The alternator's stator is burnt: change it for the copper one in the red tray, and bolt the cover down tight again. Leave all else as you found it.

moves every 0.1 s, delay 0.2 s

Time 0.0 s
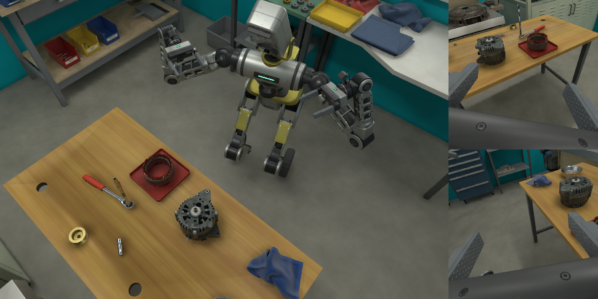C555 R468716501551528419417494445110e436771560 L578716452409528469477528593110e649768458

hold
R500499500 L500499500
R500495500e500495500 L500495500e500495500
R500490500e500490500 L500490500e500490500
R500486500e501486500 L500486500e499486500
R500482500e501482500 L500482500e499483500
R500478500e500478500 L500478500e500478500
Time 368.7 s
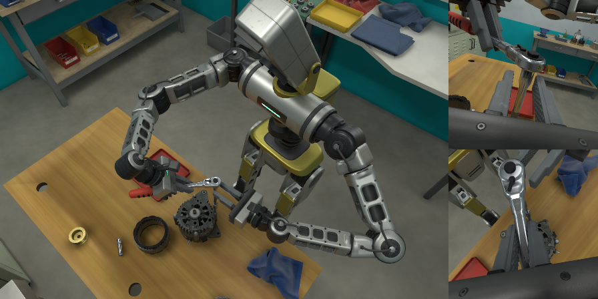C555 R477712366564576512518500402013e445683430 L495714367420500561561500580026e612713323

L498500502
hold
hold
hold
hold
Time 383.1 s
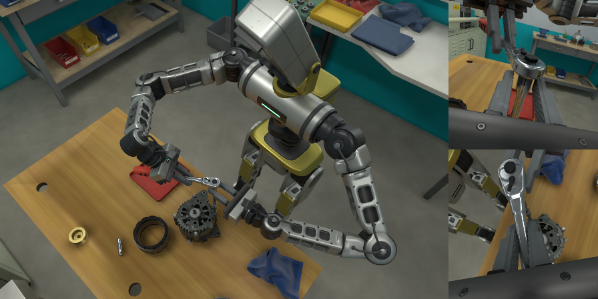C555 R476713372563577489482500402013e439687448 L492715370421500561561500579026e607715323

R500501502 L500503500
hold
hold
hold
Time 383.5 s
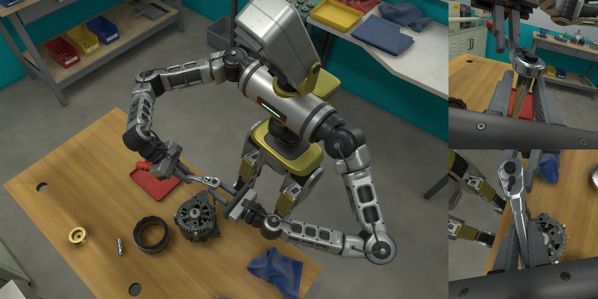C555 R476713374563576484475500403013e438687453 L492716370421500561561500579026e607715323

R500499500 L500499500
R500498500500501501500 L501497500
R501498503500505501500
R502498505500508500500 L500499500
R501499504500506500500 L500501500
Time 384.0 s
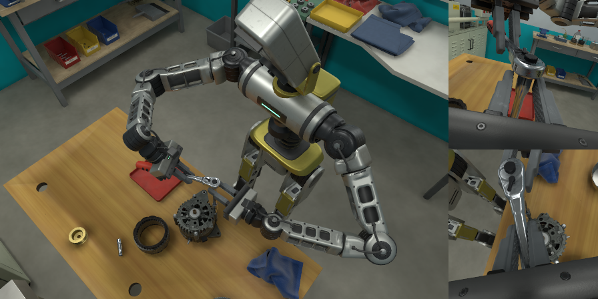C555 R477713374562577483473500404013e438687453 L493715370421500561561500579026e607715323

R500501502 L500503500
R499501500
hold
hold
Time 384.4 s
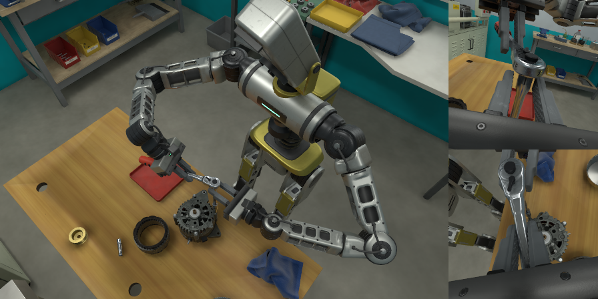C555 R477713375561576478467500406013e438687457 L493716370421500561561500579026e607715323

hold
R501499500 L500499500
R501498501500501501500 L500497500
R502498503500505501500e499496508
R502498505500509500500
R501500504 L500502501
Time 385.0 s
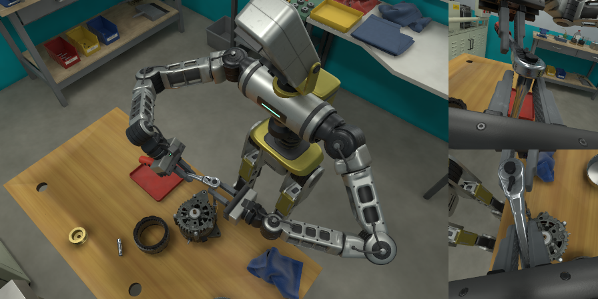C555 R477713375561576479467500406013e438687457 L493716370421500561561500579026e607715323

R499501502500502500500 L500503501
R499501500
hold
hold
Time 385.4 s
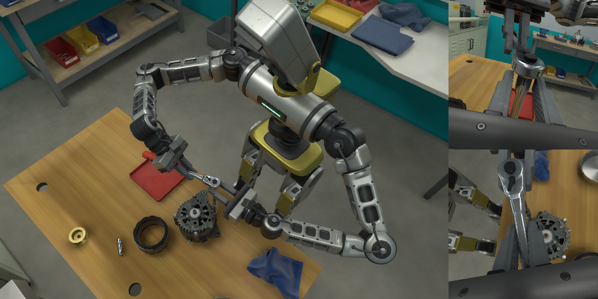C555 R478713377559576473458500409013e437687461 L493716370421500561561500579026e607715323

R500499500 L500499500
R501498500 L500498500
R502497503500505501500
R503498505500509500500
R501500504 L500501500
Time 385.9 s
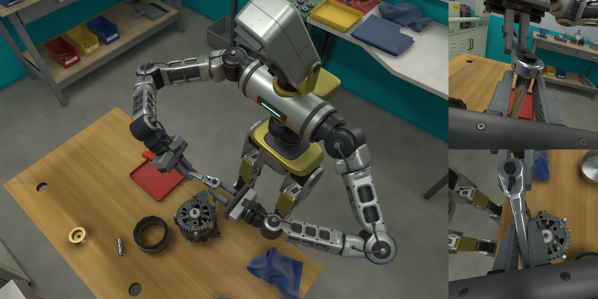C555 R478713376559576473458500409013e437687461 L493716370421500561561500579026e607715323

R500501502500502500500 L500502500
hold
L500501500
hold
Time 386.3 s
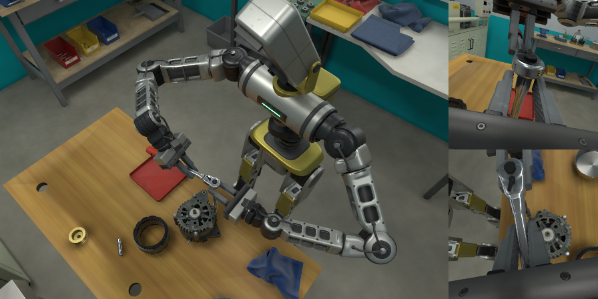C555 R478713378556576468451500413013e437687465 L493716370421500561561500579026e607715323

hold
R500499500 L500498500
R500498500 L501497500
R502498502500503500500
R503498504500507500500
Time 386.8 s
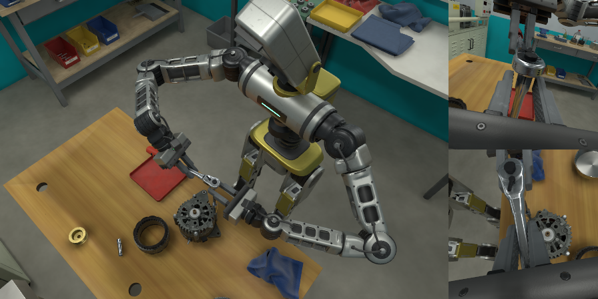C555 R478713378556576468450500413013e437687465 L492716370421500561561500579026e607715323

R501499503 L500501501
R500501501 L500503501
hold
hold
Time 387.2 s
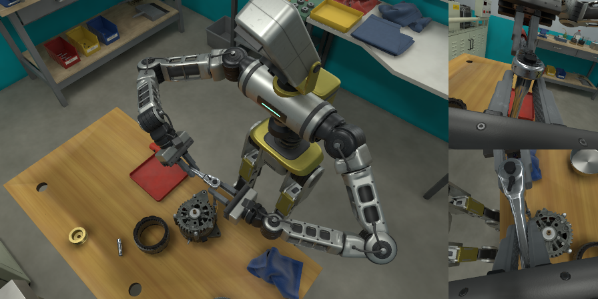C555 R479713379554577464445500417013e437687468 L493716370421500561561500579026e607715323

R500499501500501500500
hold
R499499500500500500500
hold
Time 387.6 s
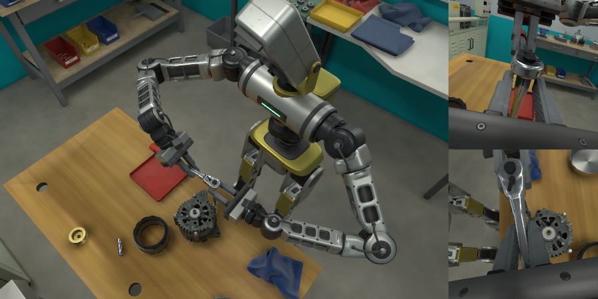C555 R479714379554577464445500417013e437687468 L493716370421500561561500579026e607715324

L500500500501500500497
R501499500 L500501499
R501500499501500501500 L500502498500500500500
hold
